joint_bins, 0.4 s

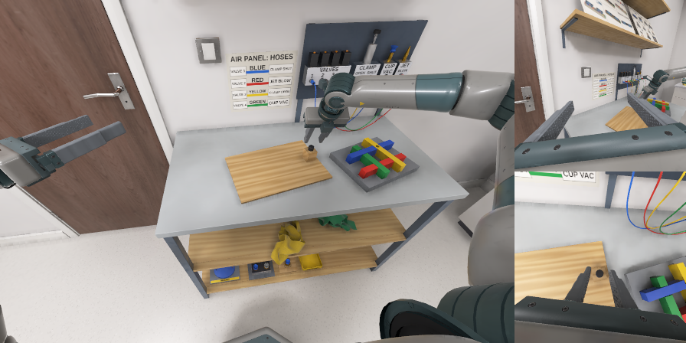R joints 102 59 -110 106 -111 67 68, 681 -412 112, 41 -12 -90, -27 -96 0, 44. L joints 28 30 6 132 -109 67 6, 600 189 334, 68 -73 -7, -71 -68 18, 128. Torso joints 657. Base. Camera 133 -24 584, 67 -20 -71, -29 -96 0

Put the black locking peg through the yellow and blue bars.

127 128 128 128 127 128 128 88 128 128 128 128 128 128 128 255 128 128 128 128
